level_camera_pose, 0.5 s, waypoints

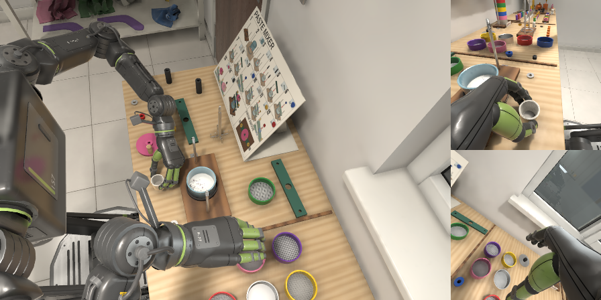R 12 594 167, 19 98 5, 95 -19 25, 96, tips 15 -12 123, 21 106 124, 4 106 125, -13 107 122, -28 104 102. L -184 882 441, -40 80 -44, -70 3 71, 32, tips 16 -24 124, 24 -72 126, 7 -71 125, -10 -43 56, -22 -42 51. Base. Camera 916, 2 85 53, 100 -2 0
R503648292519598505595481525096t500500500i500500500m500500500r500500500l500500500 L454720360460580456430503571032t500500500i500500500m500500500r500500500l500500500 B500500500

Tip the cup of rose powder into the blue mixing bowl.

R503648292520598505594480526096 L454720360461581457430504571018t501486498i498507498m500505498l501501500 B499500500
